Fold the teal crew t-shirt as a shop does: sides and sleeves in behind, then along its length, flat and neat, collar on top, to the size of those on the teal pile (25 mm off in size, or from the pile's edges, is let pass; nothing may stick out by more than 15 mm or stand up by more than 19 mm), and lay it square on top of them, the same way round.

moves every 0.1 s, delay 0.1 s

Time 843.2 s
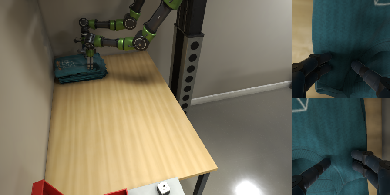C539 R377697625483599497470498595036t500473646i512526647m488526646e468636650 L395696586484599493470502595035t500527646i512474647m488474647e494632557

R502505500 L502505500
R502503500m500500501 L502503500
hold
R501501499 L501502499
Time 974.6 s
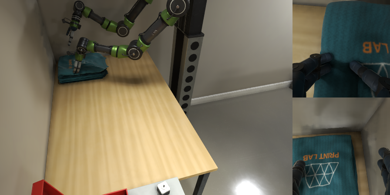C539 R356659617452587492471493595126t500425645i512574646m488574647e454649647 L372697574463592484470505595032t500524645i512476646m488475646e484647555

L500468499
L493477495499500502500t500499500
L484488490499500503500
L477496487499500504500
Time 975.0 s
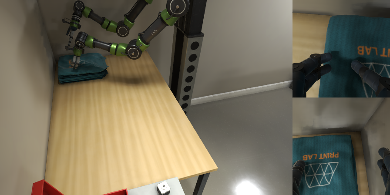C539 R356659618452587492471493595126t500425645i512574646m488574647e454649647 L370688574462591483470505595033t500526646i512476646m488475646e483646556

L476500487499500504500
L484505491
L493511495
L499519499
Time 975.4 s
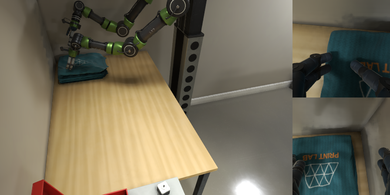C539 R356659618452587492471493595126t500425645i512574646m488574647e454649647 L362689570459589482470505595032t500525645i512476646m488475646e478642554

L501524500
L502524500
L502519500
L501511501
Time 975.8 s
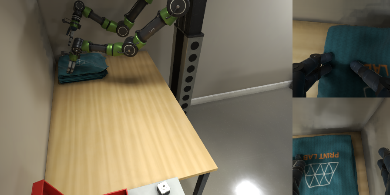C539 R356659618452587492471493595126t500425645i512574646m488574647e454649647 L362697570459589482470505595032t500525645i512476646m488475646e477641554

L501505503t500501500
L501502504m500500501
L501500504
L501490502
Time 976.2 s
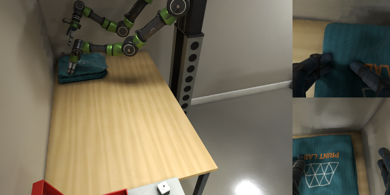C539 R356659617452587492471493595126t500425645i512574646m488574647e454649647 L362698571458589482470505595032t500524645i512476646m488474647e477640555

L501480501t500502501
L501471500t500502501m500502500
L500469498
L493477494499500502500t500499500
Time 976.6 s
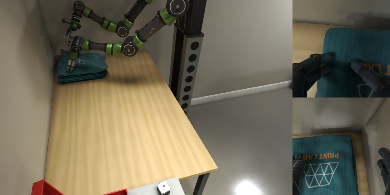C539 R356659618452587492471493595126t500425645i512574646m488574647e454649647 L362690572458589482470505595033t500527646i512476646m488476647e477641555

L485487490499500503500
L479496488499500504500
L478500488499501504500
L485505491
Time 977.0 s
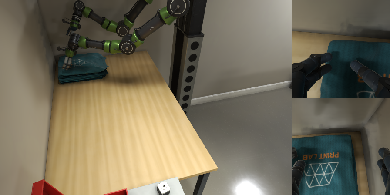C539 R356659618452587492471493595126t500425645i512574646m488574647e454649647 L356687569455588481470505595032t500526646i512476646m488476647e474637554

L493510495
L500518498
L502524500
L502524500
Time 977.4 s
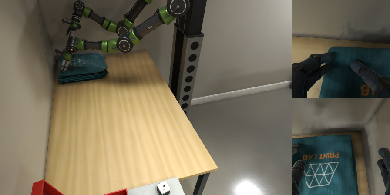C539 R356659618452587492471493595126t500425645i512574646m488574647e454649647 L353692567454587481470505595032t500525646i512476646m488476647e470633554

L501519500
L501511501
L501505503
L502502504t500501500
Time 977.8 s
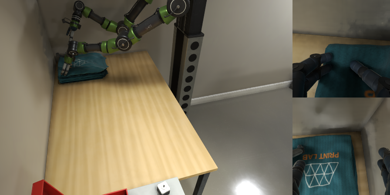C539 R356659618452587492471493595126t500425645i512574646m488574647e454649647 L352698567454587481470505595032t500525646i512476646m488476647e468631554

L502500504
L502494502t500502500m500501499
L502486501m500502499
L502474500t500502500m500502499
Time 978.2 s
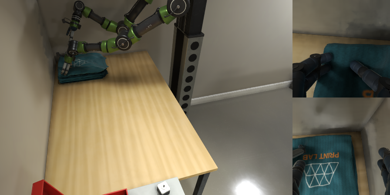C539 R356659617452587492471493595126t500425645i512574646m488574647e454649647 L352697568454587481470505595033t500525645i512476646m488474647e468630554

L502465499
L502471499
Lt500499500
hold
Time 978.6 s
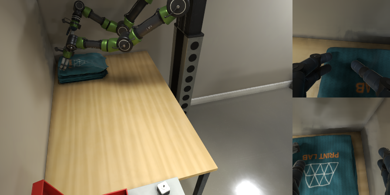C539 R356659618452587492471493595126t500425645i512574646m488574647e454649647 L352688568454587481470505595033t500526645i512476646m488476646e470633554

hold
hold
R501498499 L503496499t500505500i500495500m500495500
R500497499 L504492499t500513500i500487500m500487500
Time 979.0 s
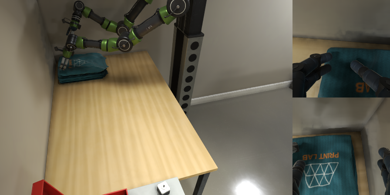C539 R356659618452587492471493595126t500425645i512574646m488574647e454649647 L352688568454587481470505595033t500526645i512476646m488476646e470633554

R499495499 L506486499t500521500i500479500m500479500
R498494499 L507480499499499499500t500525500i500474500m500474500
R497492498 L509472499t500527500i500472500m500472500
R497490498 L511465499t500525500i500472500m500472500
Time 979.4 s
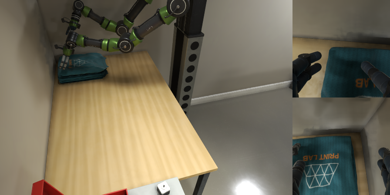C539 R355657617452587492471493595126t500425645i512574646m488574647e452648647 L354681568455587480470506595088t500553646i512448647m488448647e471635554

R496489498 L513461498499500499500t500521500i500478500m500478500
R496488498 L515460498t500513499
R495488497 L515459497
R495488497 L515459497
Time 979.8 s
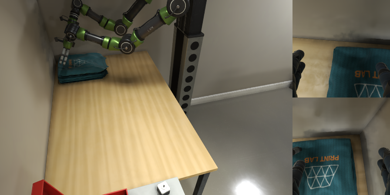C539 R353654617452587492471493595126t500425645i512574646m488574647e450647647 L358669568455587479470507595126t500574646i512426647m488426647e473637554

R495489498 L515460496t500501500
R495489498 L515462496
R496491498 L514467496
R497492498 L512473497
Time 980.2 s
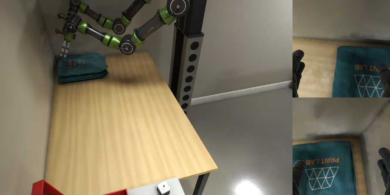C539 R350650616452587492471493595126t500425645i512574646m488574647e447643646 L363654567455587479470507595126t500575645i512425647m488426647e474638554

R499493498500499500500 L509481498
R500495499 L507487498
hold
hold
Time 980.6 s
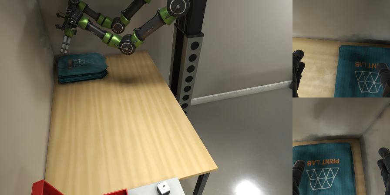C539 R350649616452587491470493595126t500425645i512574646m488574647e446642646 L365649566455587479470507595126t500575645i512425647m488426647e474637554

hold
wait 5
R505500501 L505499501
R509501502 L509501502
R517503504 L517503504
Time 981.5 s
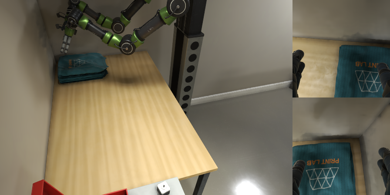C539 R351649616452587491470493595126t500425645i512574646m488574647e446643646 L366649566455587479470507595126t500575645i512425647m488426647e474638554

R524505506 L524505506
R531507508 L531507509
R536509510 L535509510
R538510511500501500500 L537510511
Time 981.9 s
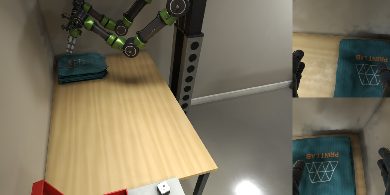C539 R358651619452587491470493595126t500425645i512574646m488574647e451647647 L374651569455587479470507595126t500575645i512426647m488426647e479643555

R538510511 L537510510
R535509510 L535509510
R531507508 L530508508
R523506506 L523506506
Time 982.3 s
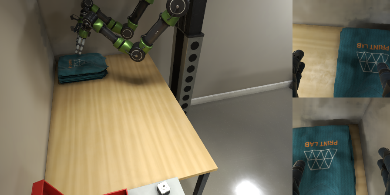C539 R372655623452587491471493595126t500425645i512574646m488574647e464656650 L388655573455587479470507595126t500575645i512426647m488426647e490652556

R515503504 L516504504
R508502502
hold
hold
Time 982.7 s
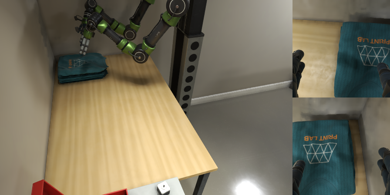C539 R376656624452587491471493595126t500425645i512574646m488574647e467658650 L392656574455587479470507595126t500575645i512426647m488426647e493654556

hold
L501499499t500496500i500505500m500505500
L499500499t500488500i500512500m500512500
L496501499t500488500i500511499
L494502498t500489500i500509499m500510499
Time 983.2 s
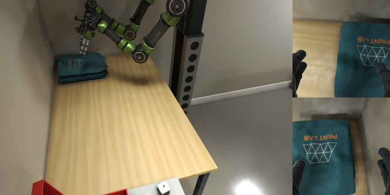C539 R376656624452587491471493595126t500425645i512574646m488574647e467658650 L391656574455587479470507595121t500570646i512432648m488432648e493653556

L491503498t500489499i500510499m500510499
L488505497t500489500i500511500m500511500
L485506497501500500500t500489500i500512500m500511500
L484506497t500488500i500512500m500512500
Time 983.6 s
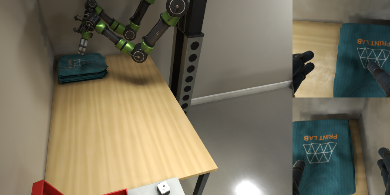C539 R376656624452587491471493595126t500425645i512574646m488574647e467658650 L387658574456587479470507595090t500554646i512447647m488447647e490652556

L484507497t500488500i500512500m500511500
L485507497t500488500i500512500m500512500
L485508496t500488500i500512500m500512500
L485508496t500488500i500512500m500512500
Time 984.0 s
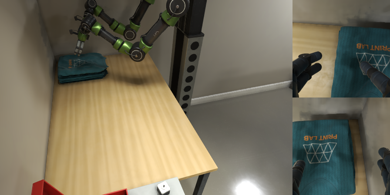C539 R376656624452587491471493595126t500425645i512574646m488574647e467658650 L381661573456588480470507595062t500540646i512461647m488460647e487649556

L485509496t500488500i500512500m500512500
L485508496t500488500i500512500m500512500
L485509496t500487500i500512500m500512500
L486509497t500489500i500512500m500513500
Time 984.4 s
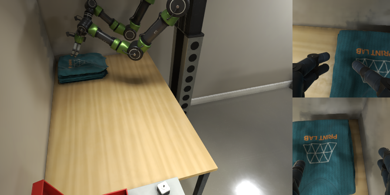C539 R376656624452587491471493595126t500425645i512574646m488574647e467658650 L375664571456588480470507595033t500525646i512475647m488474647e484647555

L486510497t500491497i500507498m500507498
L486509497t500497500i500503500m500503500
L487510497t500493497i500505498m500505498
L487510497t500485494i500512496m500513496
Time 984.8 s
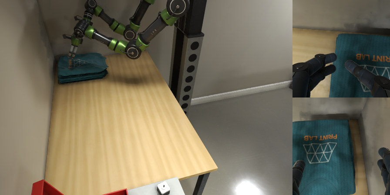C539 R376656624452587491471493595126t500425645i512574646m488574647e467658650 L370668571456588480470507595014t500515644i512484646m488483646e482645555

L488511497t500498500i500502500m500502500
L488511497t500494498i500505498m500505498
L488511497t500510505i500495503m500495503
L488511497499500501500t500508503m500496502
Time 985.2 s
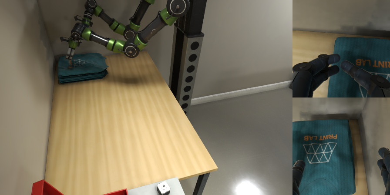C539 R376656624452587491471493595126t500425645i512574646m488574647e467658650 L365672570456588480470507595001t500508642i512489645m488490645e479643555

L488513497
L488513497
L488513497
L489513497
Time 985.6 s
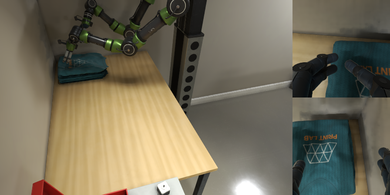C539 R376656624452587491471493595126t500425645i512574646m488574647e467658650 L360677569456587479470507595012t500516645i512486647m488486646e475639555

L490513497
L490514497499500500500
L490514497
L491512498499500501500
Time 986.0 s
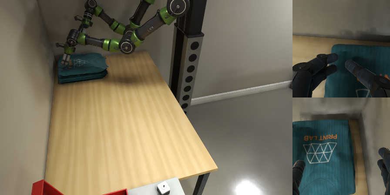C539 R376656624452587491471493595126t500425645i512574646m488574647e467658650 L356682568456587479470508595013t500516645i512486647m488486646e472636555

L494511498
L496508498
L498505498
L499503499
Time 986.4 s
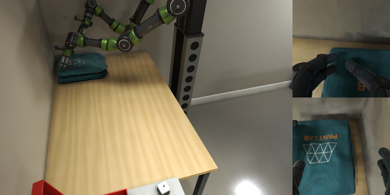C539 R376657624452587491471493595126t500425645i512574646m488574647e467658650 L352686567455587478470509595013t500516645i512486647m488486646e469632555

hold
hold
hold
L501511500
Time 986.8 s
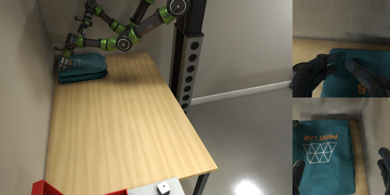C539 R376656624452587491470493595126t500425645i512574646m488574647e467658650 L352687567455587478470508595013t500516645i512486647m488486646e469632555

L500522500499500500500
L500528500
L501526500499501500500
L501519501
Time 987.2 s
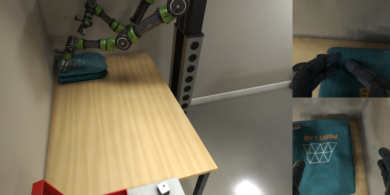C539 R376656624452587491471493595126t500425645i512574646m488574647e467658650 L351695568455586477470509595013t500516645i512486647m488486646e466628555

L502513501499500500500
L502507501
L503506501
hold
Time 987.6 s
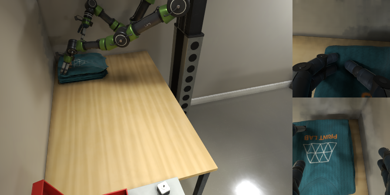C539 R376656624452587491470493595126t500425645i512574646m488574647e467658650 L351698568455586476470510595012t500515645i512486647m488485646e465626556

L502504500t500502501
L502494500
L503482500
L503472499t500503502
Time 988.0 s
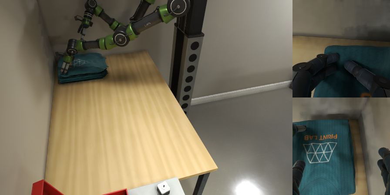C539 R376656624452587491470493595126t500425645i512574646m488574647e467658650 L351697568455586476470511595012t500514645i512486647m488484646e464625556

L504467499t500502501
L510474500500500500500t500500499
L517486501501500499500t500499499
L522495502501500498500
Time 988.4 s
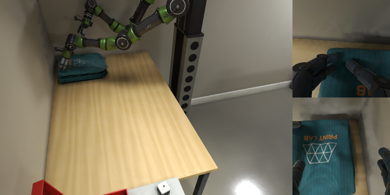C539 R376656624452587491471493595126t500425645i512574646m488574647e467658650 L352688569455586477470510595013t500516646i512486647m488485647e470633556

L521500502501500497500
R501499499 L515506502
L508512501
L503520500
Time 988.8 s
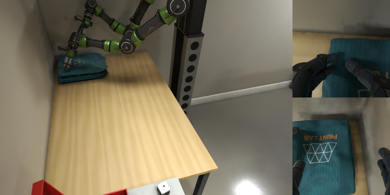C539 R376656624452587491470493595126t500425645i512574646m488574647e467658650 L358688569458588477471510595013t500516645i512486647m488485647e474637556

L502526499
L502526499
L502520499
L501512500
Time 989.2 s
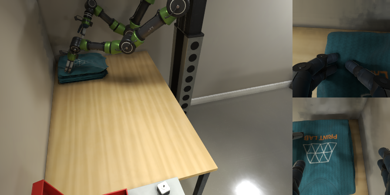C539 R376656624452587491470493595126t500425645i512574646m488574647e467658650 L359697570458588477470510595013t500516645i512486647m488486647e473637556

hold
L502505500
L502503500
L502493500
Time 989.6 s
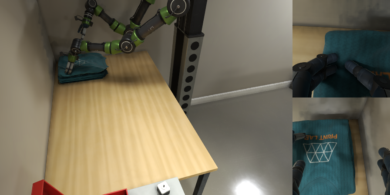C539 R376656624452587491470493595126t500425645i512574646m488574647e467658650 L359698570458588477470510595012t500515645i512486647m488485646e473636556

L502482500
L502471500t500501501m500500501
L504466500
L512475501500500499500
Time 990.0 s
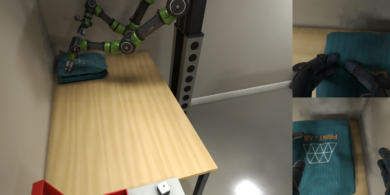C539 R376657624452587491470493595126t500425645i512574646m488574647e467658650 L358693570458588478471510595013t500516645i512486647m488485647e474637556

L520487504501499497500
L525496506501499496500
L524499507501499496500
L518506505
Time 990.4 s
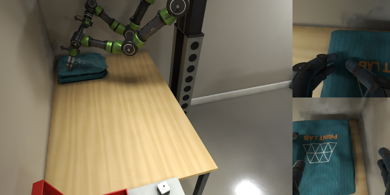C539 R376656624452587491470493595126t500425645i512574646m488574647e467658650 L365687572461589478470510595013t500516646i512486647m488485647e479642556

L510513503
L504521500
L501526499
L501526499
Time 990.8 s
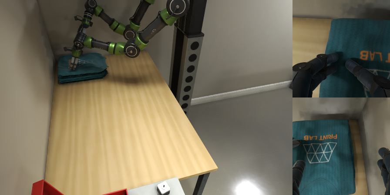C539 R376656624452587491470493595126t500425645i512574646m488574647e467658650 L368692573463590478470511595013t500516646i512486647m488485647e480644556

L501521499
L502512500t500499499m500500499
L502506500
L502506500
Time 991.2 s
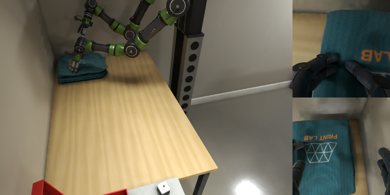C539 R376656624452587491470493595126t500425645i512574646m488574647e467658650 L368698573462590478470510595012t500515645i512486647m488485647e480644556

L501504500
L502493500t500501501
L502481499t500502501
L502471499
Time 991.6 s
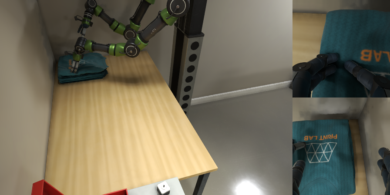C539 R376656624452587491470493595126t500425645i512574646m488574647e467658650 L368698573462590478470511595012t500515645i512486647m488484646e480643557

L503467499
L509475503500500499500
L516487508501500498500
L521496511501500498500
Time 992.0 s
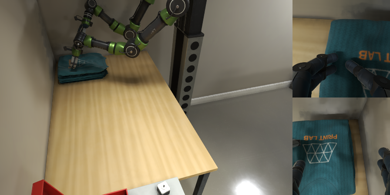C539 R376656624452587491470493595126t500425645i512574646m488574647e467658650 L369688574463590478470511595013t500516646i512486647m488485646e481645557

L522500511501500498500
L515505508
L508512504
L503521501500500499500
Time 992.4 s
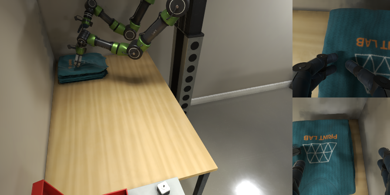C539 R376656624452587491470493595126t500425645i512574646m488574647e467658650 L375688577465591479470510595013t500516646i512486647m488485646e485648558

L502527499
L501526499
L502521499
L502512500t500499500
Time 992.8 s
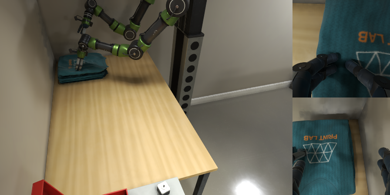C539 R376656624452587491470493595126t500425645i512574646m488574647e467658650 L376697577466592479470511595013t500516645i512486647m488485646e486648558

L502507500m500500501
L502506500t500501501
L501504500t500502501m500500501
L502498500t500503501
